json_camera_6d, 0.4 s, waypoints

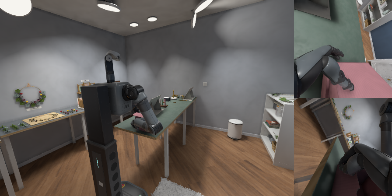R -139 331 1406, 3 65 76, -85 -38 36, 0, tips 16 40 122, 24 51 124, 6 50 124, -13 52 121. L -45 227 1539, 50 50 -71, -51 -49 -70, 95, tips 17 10 122, 29 -101 125, 6 -101 125, -17 -101 121. Base. Camera 649, -4 -98 -20
{"right": {"position": [-0.139, 0.331, 1.406], "rotation": [-0.521, 0.660, -0.541, -0.853, -0.377, 0.362], "gripper": 0.000, "thumb": [0.016, 0.040, 0.122], "index": [0.024, 0.051, 0.124], "middle": [0.006, 0.050, 0.124], "ring": [-0.013, 0.052, 0.121]}, "left": {"position": [-0.045, 0.227, 1.539], "rotation": [0.702, -0.713, -0.007, -0.509, -0.494, -0.705], "gripper": 0.095, "thumb": [0.017, 0.010, 0.122], "index": [0.029, -0.101, 0.125], "middle": [0.006, -0.101, 0.125], "ring": [-0.017, -0.101, 0.121]}, "base": [0.000, 0.000, 0.000]}

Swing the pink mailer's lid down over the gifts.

{"right": {"position": [-0.150, 0.306, 1.383], "rotation": [-0.560, 0.583, -0.588, -0.828, -0.399, 0.393], "gripper": 0.000, "thumb": [0.017, 0.043, 0.122], "index": [0.024, 0.049, 0.124], "middle": [0.006, 0.050, 0.124], "ring": [-0.013, 0.052, 0.121]}, "left": {"position": [-0.045, 0.228, 1.539], "rotation": [0.700, -0.714, -0.010, -0.512, -0.492, -0.705], "gripper": 0.090, "thumb": [0.014, 0.006, 0.123], "index": [0.029, -0.101, 0.125], "middle": [0.006, -0.101, 0.125], "ring": [-0.018, -0.101, 0.121]}, "base": [0.000, 0.000, 0.000]}
